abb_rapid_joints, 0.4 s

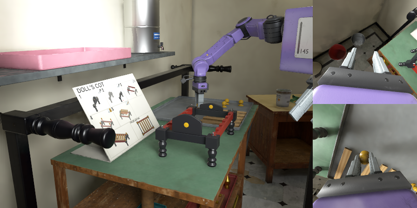R joints 74 116 71 114 64 66 -3, 245 -549 844, 0 0 -100, -26 -97 0, 26. L joints 89 75 82 128 30 63 41, 541 247 1029, 70 -11 -71, -16 -99 0, 50. Torso joints 809. Base. Camera 1085 597 1204, -44 -86 -25, -89 46 -1
T_ROB_R: MoveAbsJ [73.6,115.7,70.6,114.3,63.9,65.7,-3.1], vmax, fine, tool0;
T_ROB_R: g_MoveTo 26.5;
T_ROB_L: MoveAbsJ [89.2,74.9,82.1,127.7,30.2,63.2,41.2], vmax, fine, tool0;
T_ROB_L: g_MoveTo 49.5;
Set_torso [809.1];
Set_base [0.0,0.0,0.0];

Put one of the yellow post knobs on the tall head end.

T_ROB_R: MoveAbsJ [72.5,109.4,85.7,120.1,60.8,82.3,-26.5], vmax, fine, tool0;
T_ROB_R: g_MoveTo 0.0;
T_ROB_L: MoveAbsJ [89.4,60.7,81.1,125.5,31.2,61.0,40.3], vmax, fine, tool0;
T_ROB_L: g_MoveTo 39.5;
